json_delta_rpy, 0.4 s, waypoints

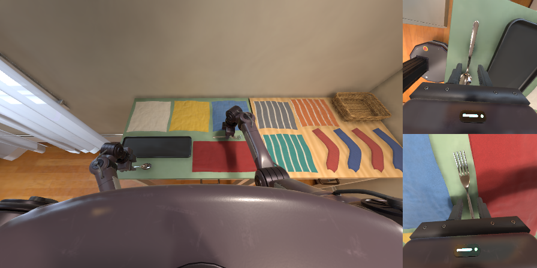R 539 -163 824, -1 0 -100, -99 11 1, 33. L 342 379 825, 0 0 -100, 98 17 0, 37. Base. Head 0 60. Camera 122 1 1566, 49 0 -87, 0 -100 0

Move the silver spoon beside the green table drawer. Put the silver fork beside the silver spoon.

{"right": {"position": {"x": 4.5, "y": 1.5, "z": -7.5}, "rotation": {"roll": -0.1, "pitch": -0.3, "yaw": 5.0}, "grip": 0.26}, "left": {"position": {"x": -3.2, "y": 9.3, "z": -7.1}, "rotation": {"roll": 0.0, "pitch": 0.0, "yaw": -4.7}, "grip": 0.30}, "head": {"pan": 0.0, "tilt": -0.1}}
